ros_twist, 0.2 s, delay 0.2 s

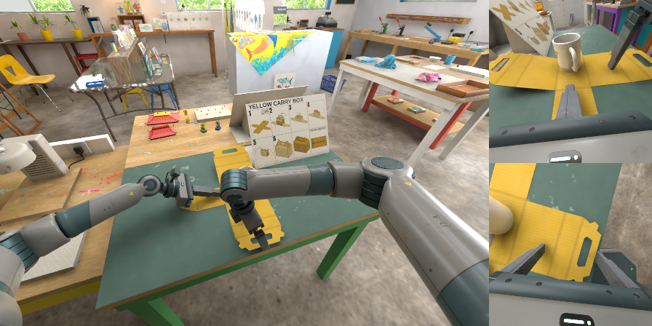R 497 42 16, 17 -21 -96, -82 -57 -2, 128. L 630 212 18, 44 -76 -48, -87 -49 -1, 0. Base. Head 10 40. Camera 136 16 615, 75 13 -64, 17 -99 0

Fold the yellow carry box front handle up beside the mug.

right_twist: {linear: {x: 0.001, y: -0.012, z: 0.041}, angular: {x: 0.20, y: -0.27, z: -0.19}}
right_gripper: {position: 0.128}
left_twist: {linear: {x: 0.000, y: 0.000, z: 0.000}, angular: {x: 0.00, y: 0.00, z: 0.00}}
left_gripper: {position: 0.000}
cmd_vel: {linear: {x: 0.000, y: 0.000}, angular: {z: 0.00}}
head: {pan: 0.00, tilt: 0.00}
